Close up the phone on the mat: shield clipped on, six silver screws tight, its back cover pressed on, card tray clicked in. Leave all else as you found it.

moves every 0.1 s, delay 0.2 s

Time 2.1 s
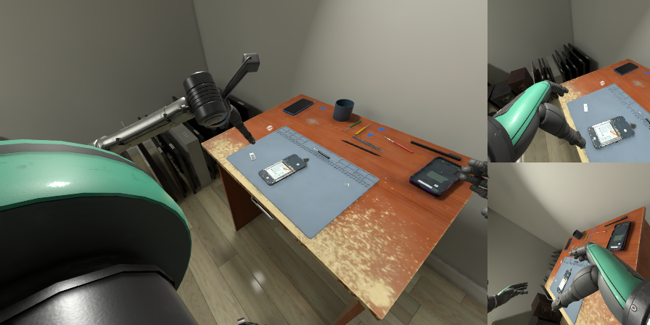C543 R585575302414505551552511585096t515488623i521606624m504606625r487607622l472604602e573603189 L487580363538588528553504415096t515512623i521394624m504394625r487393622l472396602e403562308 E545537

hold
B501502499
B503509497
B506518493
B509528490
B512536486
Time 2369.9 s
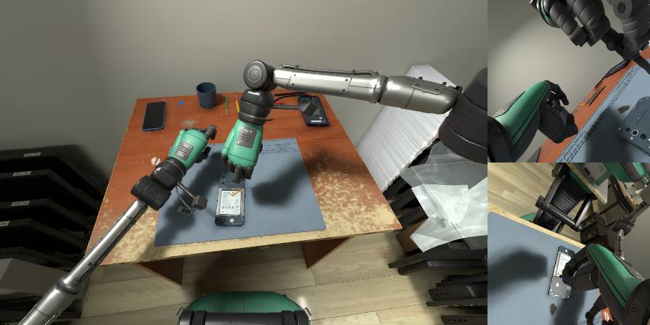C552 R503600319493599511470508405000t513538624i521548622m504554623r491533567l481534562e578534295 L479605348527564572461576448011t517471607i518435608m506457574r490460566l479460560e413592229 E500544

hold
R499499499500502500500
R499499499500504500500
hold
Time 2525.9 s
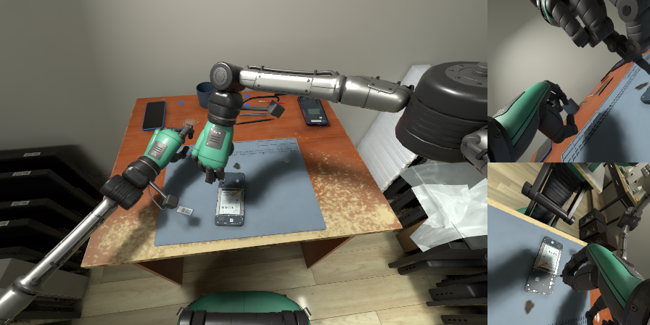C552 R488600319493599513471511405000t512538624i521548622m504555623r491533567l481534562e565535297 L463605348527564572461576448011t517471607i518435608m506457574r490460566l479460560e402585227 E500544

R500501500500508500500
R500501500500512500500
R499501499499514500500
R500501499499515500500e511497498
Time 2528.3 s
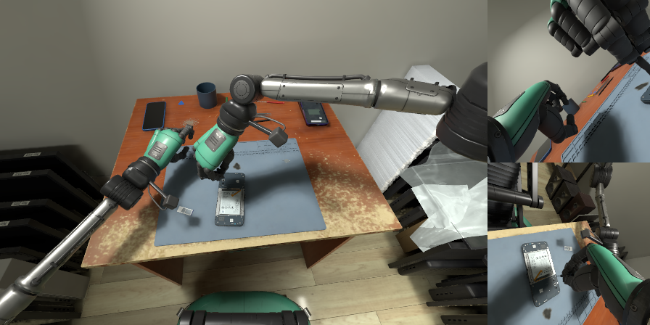C552 R487601318501599514424510436000t512538624i521548622m504555623r491533567l481534562e577533295 L463605348527564572461576448011t517471607i518435608m506457574r490460566l479460560e402585227 E500544

R501500501500489500500
R500499500500492500500
R500498500500494500500
R500497500500490500500
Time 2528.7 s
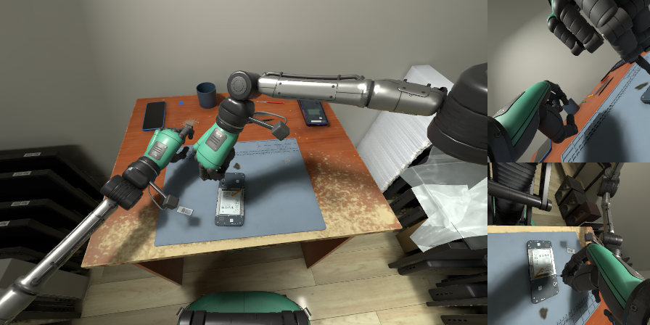C552 R488600319499599515434510426000t512538624i521548622m504555623r491533567l481534562e574535296 L463605348527564572461576448011t517471607i518435608m506457574r490460566l479460560e402586227 E500544

R500497501500483500500
R500498502501473500500e479499504
R501499502501467500500
R501499502501468500500
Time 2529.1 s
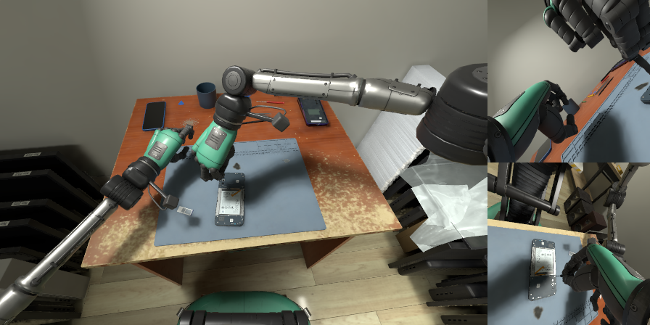C552 R488600319495599514452510413000t512538624i521548622m504555623r491533567l481534562e570535297 L463605348527564572461576448011t517471607i518435608m506457574r490460566l479460560e402585227 E500544

R501500502500475500500
hold
R500501500500498500500
R500501499500505500500
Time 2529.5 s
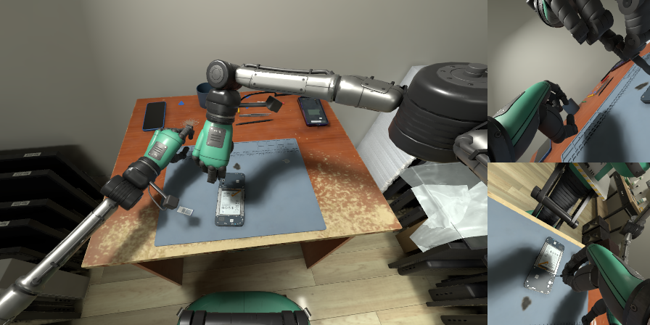C552 R488600320490599512484510402000t512538624i521548622m504555623r491533567l481534562e562536298 L463605349527564572461576448011t517471607i518435608m506457574r490460566l479460560e402586227 E500544

R500501499500507500500
R500500499
hold
hold
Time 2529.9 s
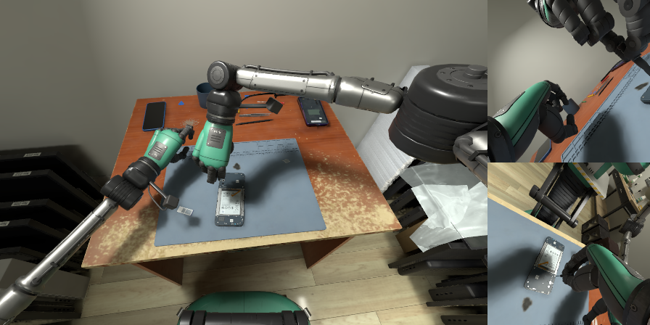C552 R488600320491599513478510403000t512538624i521548622m504555623r491533567l481534562e563536298 L463605349527564572461576448011t517471607i518435608m506457574r490460566l479460560e402586227 E500544

hold
R500500500500502500500
R500500500500504500500e502496501
hold
hold
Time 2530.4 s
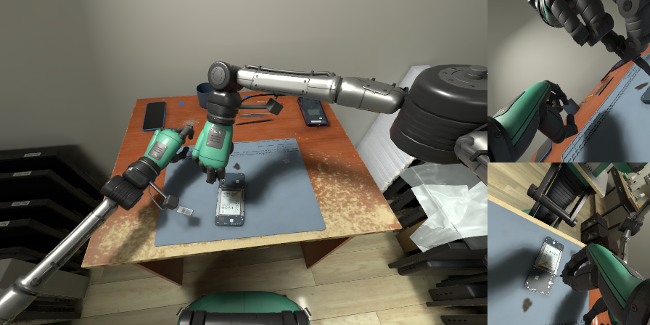C552 R488600320492599513476510404000t512538624i521548622m504555623r491533567l481534562e564536298 L463605348527564572461576448011t517471607i518435608m506457574r490460566l479460560e402586227 E500544

hold
hold
R501500499500502500500
R501500499500504500500
hold
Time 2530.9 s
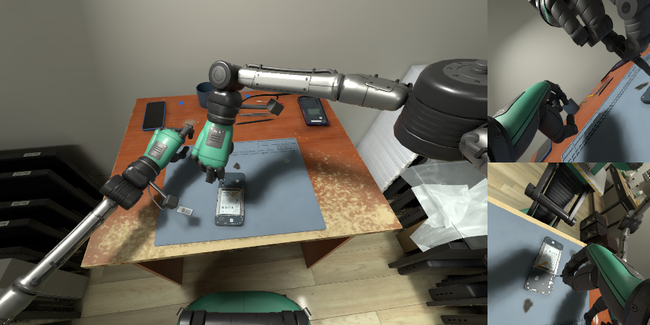C552 R488600319492599513473510404000t512538624i521548622m504555623r491533567l481534562e564535298 L463605348527564572461576448011t517471607i518435608m506457574r490460566l479460560e402585227 E500544

hold
hold
R499500499500502500500
R499500499500504500500
hold
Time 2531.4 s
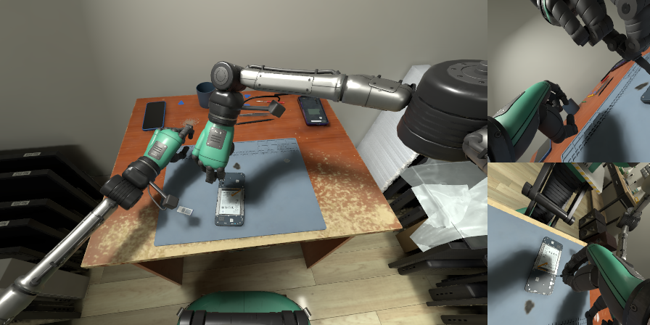C552 R488600319492599513471510405000t512538624i521548622m504555623r491533567l481534562e565535298 L463605348527564572461576448011t517471607i518435608m506457574r490460566l479460560e402585227 E500544

hold
R500500500500502500500
R500500500500504500500
hold
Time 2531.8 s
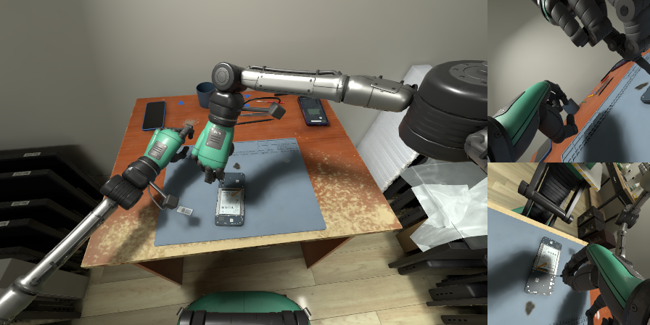C552 R488600319493599513468510406000t512538624i521548622m504555623r491533567l481534562e566535297 L463605348527564572461576448011t517471607i518435608m506457574r490460566l479460560e402585227 E500544

hold
R501500500500502500500
R500500499500503500500
R500499499500503500500
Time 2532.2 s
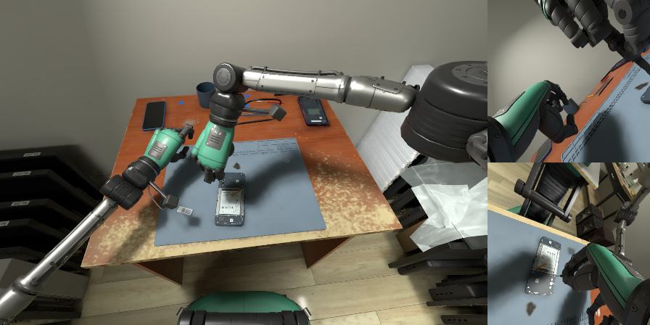C552 R488600319493599514464510407000t512538624i521548622m504555623r491533567l481534562e567535297 L463605348527564572461576448011t517471607i518435608m506457574r490460566l479460560e402585227 E500544

R500499500
hold
R500500500
hold
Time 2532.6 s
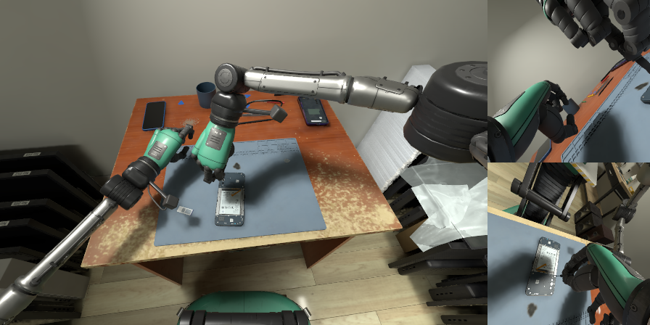C552 R488600319494599514461510408000t512538624i521548622m504555623r491533567l481534562e568535297 L463605348527564572461576448011t517471607i518435608m506457574r490460566l479460560e402585227 E500544

hold
hold
R500501500
hold
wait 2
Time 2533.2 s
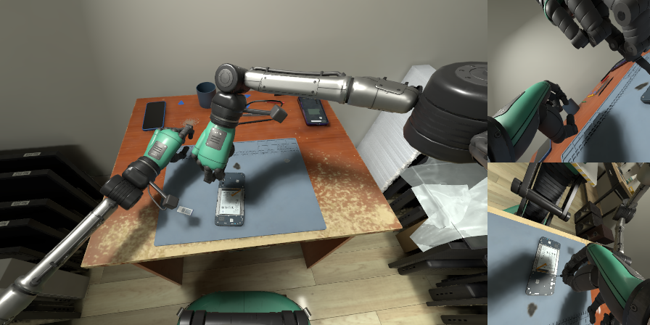C552 R488600319494599514461510408000t512538624i521548622m504555623r491533567l481534562e568535297 L463605348527564572461576448011t517471607i518435608m506457574r490460566l479460560e402585227 E500544

hold
hold
R500499500
hold
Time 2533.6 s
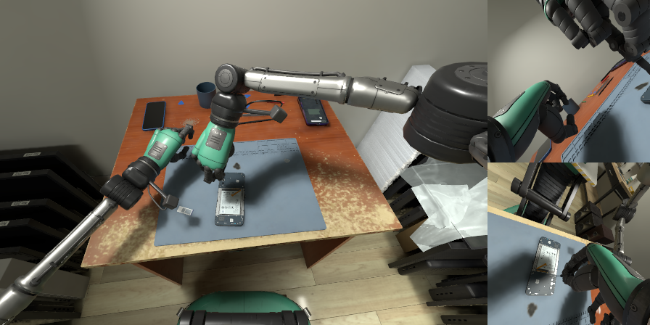C552 R488600319494599514461510408000t512538624i521548622m504555623r491533567l481534562e568535297 L463605348527564572461576448011t517471607i518435608m506457574r490460566l479460560e402585227 E500544

R500499500500501500500
R500499500500502500500
R500499499500503500500
R500499499500504500500
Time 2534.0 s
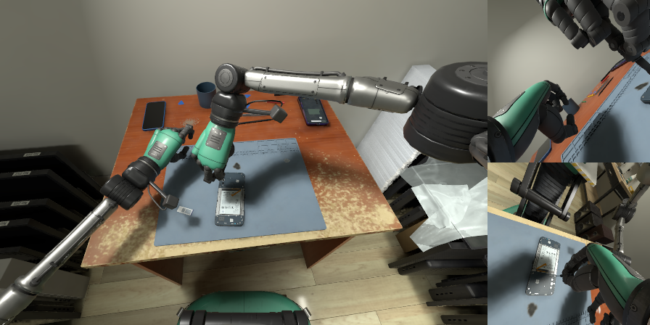C552 R488600319494599514460510409000t512538624i521548622m504555623r491533567l481534562e568535297 L463605348527564572461576448011t517471607i518435608m506457574r490460566l479460560e402585227 E500544

hold
R500500500
hold
hold
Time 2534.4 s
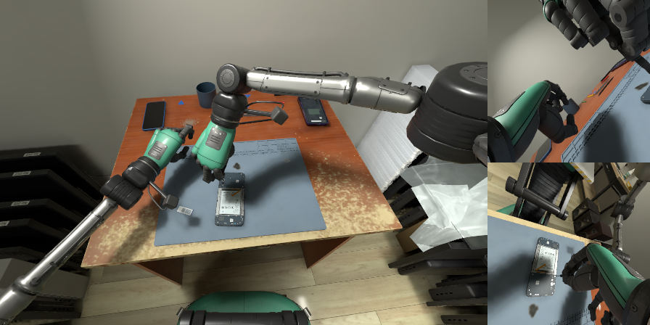C552 R488600319494599514457510410000t512538624i521548622m504555623r491533567l481534562e569535297 L463605348527564572461576448011t517471607i518435608m506457574r490460566l479460560e402585227 E500544

hold
hold
R500501500
hold
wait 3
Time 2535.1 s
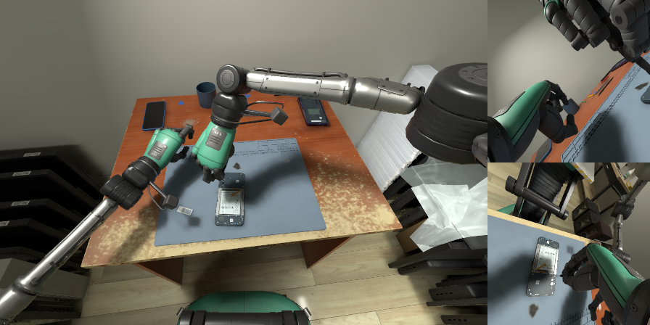C552 R488600319494599514457510410000t512538624i521548622m504555623r491533567l481534562e568535297 L463605348527564572461576448011t517471607i518435608m506457574r490460566l479460560e402585227 E500544

R500499500
R500498500500501500500
hold
R500499499500502500500
R500500499500503500500
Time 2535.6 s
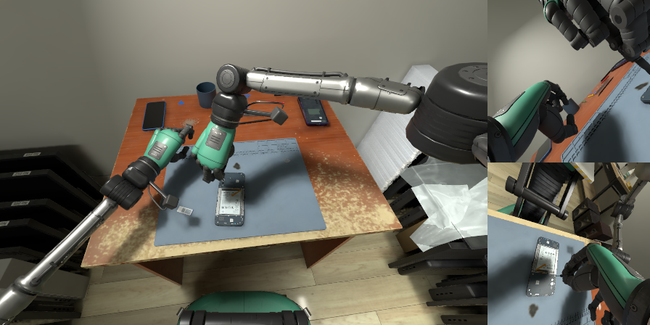C552 R488600319494599514456510411000t512538624i521548622m504555623r491533567l481534562e569535297 L463605348527564572461576448011t517471607i518435608m506457574r490460566l479460560e402585227 E500544

R500500500500504500500
R500500500500503500500
hold
hold
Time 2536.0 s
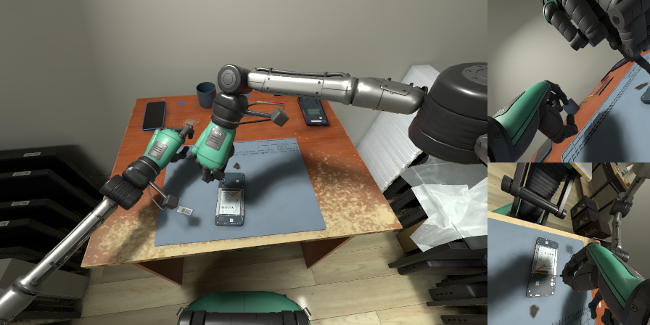C552 R488600319495599514452510413000t512538624i521548622m504555623r491533567l481534562e570535297 L463605348527564572461576448011t517471607i518435608m506457574r490460566l479460560e402585227 E500544

hold
hold
R500500500
R500501500
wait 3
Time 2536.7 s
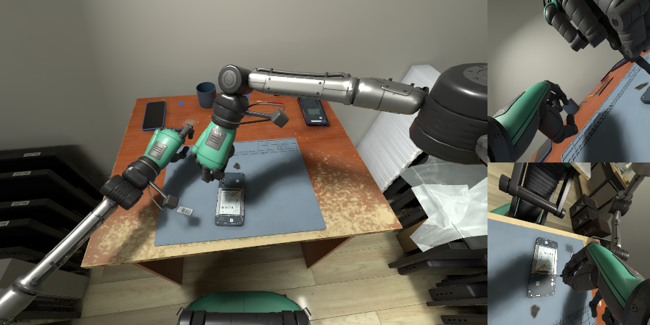C552 R488600319495599514452510413000t512538624i521548622m504555623r491533567l481534562e570536297 L463605348527564572461576448011t517471607i518435608m506457574r490460566l479460560e402585227 E500544

hold
hold
hold
hold
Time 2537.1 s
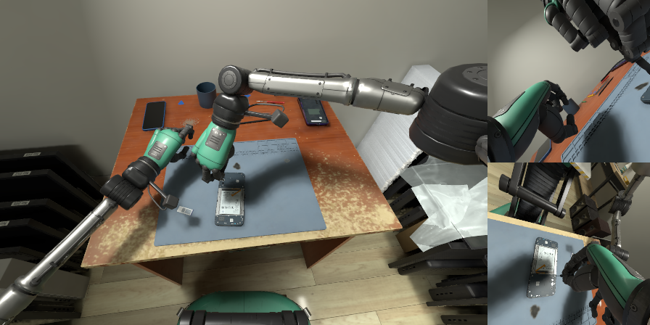C552 R488600319495599514452510413000t512538624i521548622m504555623r491533567l481534562e570536297 L463605348527564572461576448011t517471607i518435608m506457574r490460566l479460560e402585227 E500544

hold
R500499500
hold
R500499500500501500500
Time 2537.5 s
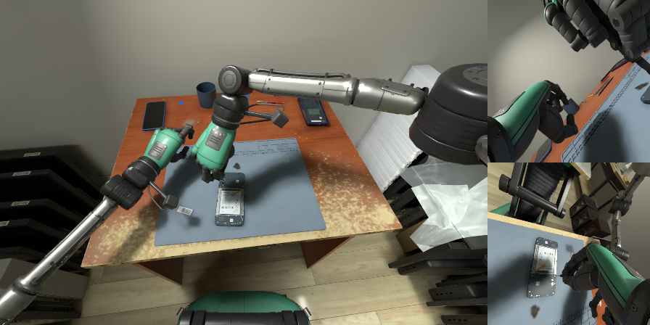C552 R488600319495599514452510413000t512538624i521548622m504555623r491533567l481534562e570535297 L463605348527564572461576448011t517471607i518435608m506457574r490460566l479460560e402585227 E500544

R500499500500503500500
R500499500500504500500
R500499499500504500500
hold
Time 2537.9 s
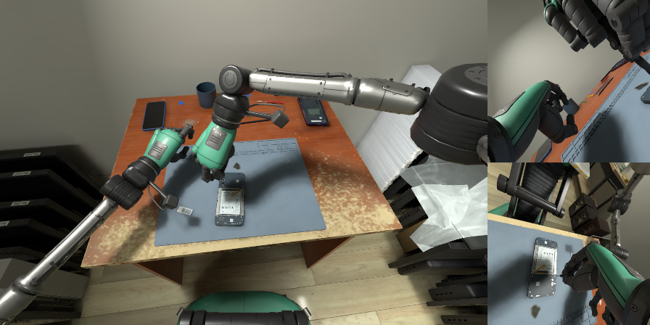C552 R488600319496599514449510415000t512538624i521548622m504555623r491533567l481534562e570535297 L463605348527564572461576448011t517471607i518435608m506457574r490460566l479460560e402585227 E500544

R500500500
hold
hold
hold
hold
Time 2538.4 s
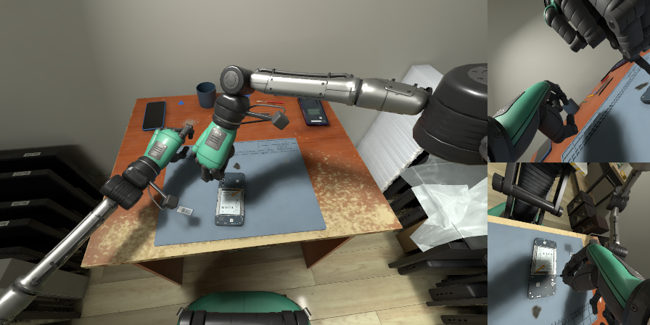C552 R488600319496599514448510415000t512538624i521548622m504555623r491533567l481534562e571535297 L463605348527564572461576448011t517471607i518435608m506457574r490460566l479460560e402585227 E500544

hold
R500501500
hold
hold
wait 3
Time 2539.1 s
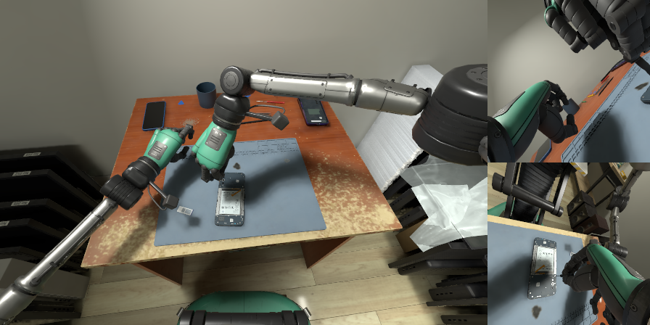C552 R488600319496599515448510415000t512538624i521548622m504555623r491533567l481534562e571536297 L463605348527564572461576448011t517471607i518435608m506457574r490460566l479460560e402585227 E500544

R501501499
hold
R501501500500501500500
R501501500500504499500e502497500
R500501500500508499500e504496500
R499501500500512500500
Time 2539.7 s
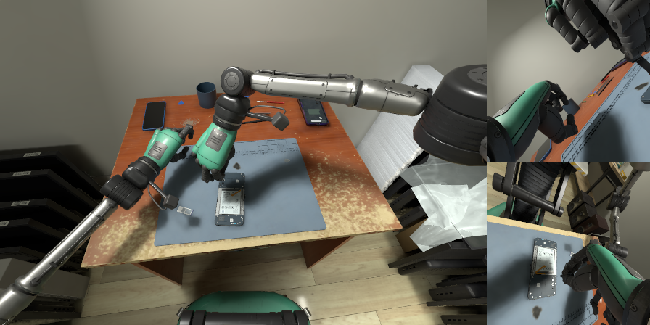C552 R488600319497599515446510416000t512538624i521548622m504555623r491533567l481534562e571535297 L463605348527564572461576448011t517471607i518435608m506457574r490460566l479460560e402585227 E500544

R499501499499514500500
R499501499499515500500
R499501499500515500500
R499500499500514500500
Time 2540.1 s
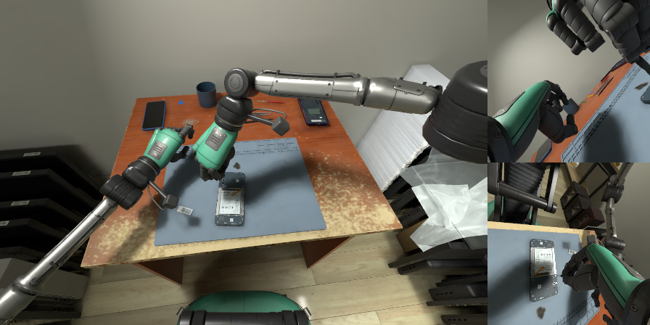C553 R488600318499599514432510427000t512538624i521548622m504555623r491533567l481534562e574534296 L463604348527564572461576448011t517471607i518435608m506457574r490460566l479460560e402585227 E500544

R499500499500511500500
hold
R500501500500502500500
hold
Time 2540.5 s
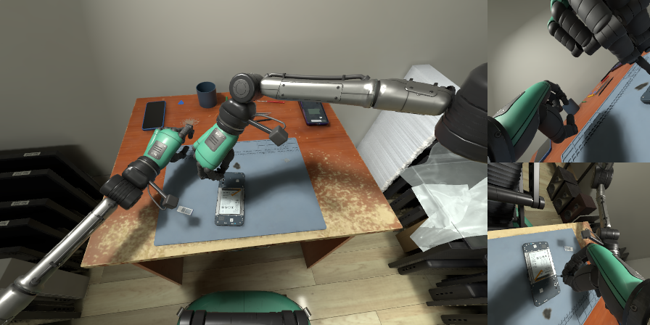C552 R487600318502599514422510438000t512538624i521548622m504555623r491533567l481534562e577534295 L463605348527564572461576448011t517471607i518435608m506457574r490460566l479460560e402585227 E500544

hold
R500500500500496500500e497498501
R501500500500491500500e494499501
R501500501500489500500
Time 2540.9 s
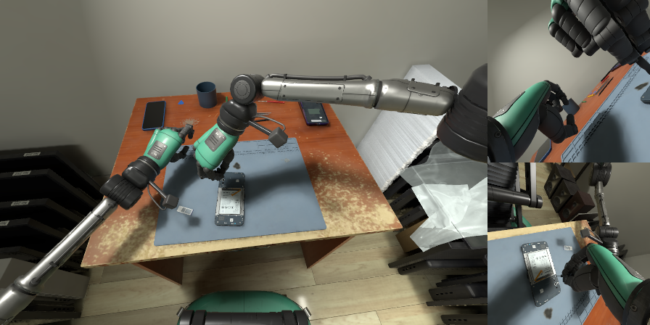C552 R487600318501599514423510437000t512538624i521548622m504555623r491533567l481534562e577533295 L463605348527564572461576448011t517471607i518435608m506457574r490460566l479460560e402585227 E500544

R501500501500489500500
R500499500500492500500
R500498500500494500500
R500498500500490500500
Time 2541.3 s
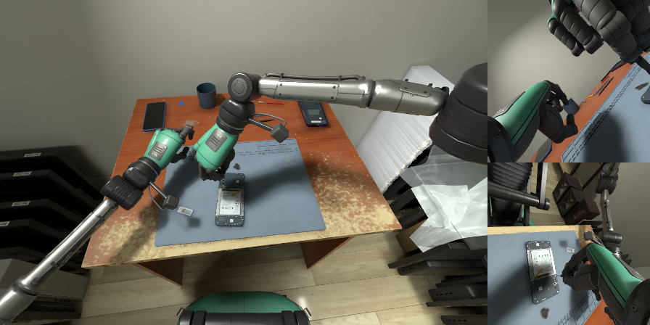C552 R488601319499599515432510428000t512538624i521548622m504555623r491533567l481534562e574535296 L463605349527564572461576448011t517471607i518435608m506457574r490460566l479460560e402586228 E500544

R500498501500483500500
R500498502501473500500e480501504
R501498502501466500500
R501499502501467500500
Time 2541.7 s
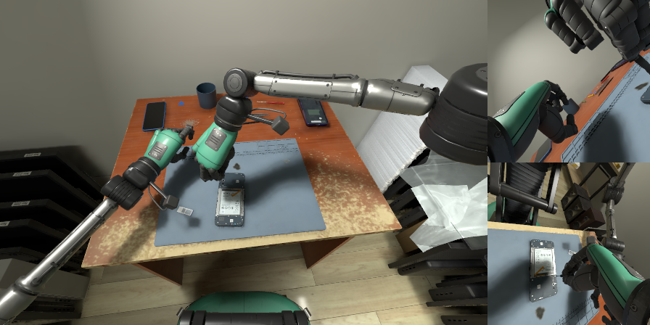C552 R488600319497599514446510417000t512538624i521548622m504555623r491533567l481534562e570535297 L463605349527564572461576448011t517471607i518435608m506457574r490460566l479460560e402586227 E500544

R501500502500474500500
R501500501500486500500
R500500500500498500500e498497501
R500501499500505500500e504497500
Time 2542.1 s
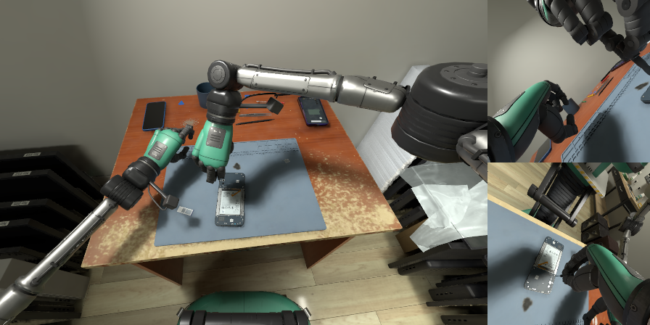C552 R488600320491599512484511402000t512538624i521548622m504555623r491533567l481534562e562536298 L463605348527564572461576448011t517471607i518435608m506457574r490460566l479460560e402585227 E500544

R500501499500507500500
R500500499500505500500
hold
hold
